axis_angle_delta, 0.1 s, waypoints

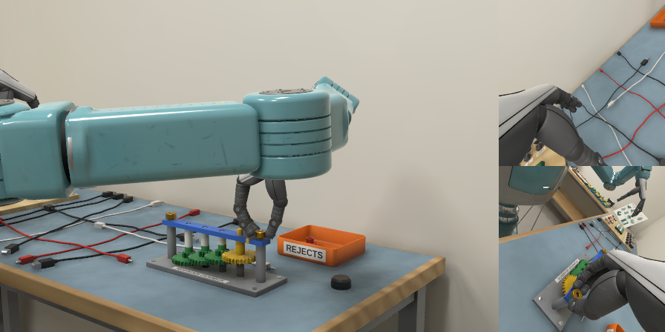R 533 -245 97, 0 0 -100, -16 99 0, 16, tips 15 32 124, 23 63 125, 6 63 125. L 459 292 206, 0 0 -100, -100 0 0, 96, tips 15 12 123, 21 -106 124, 4 -106 125. Base. Camera -269 -860 375, 77 61 -17, 62 -78 -1

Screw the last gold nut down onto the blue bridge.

right position: 0.0 0.1 0.0; rotation: -0.02 0.01 1.00 26.7; gripper: 0.8; thumb: 0.0 0.4 0.0; index: 0.0 -0.4 0.0; middle: 0.0 -0.4 0.0
left position: 0.1 0.0 0.0
base: 0.0 0.0 0.0
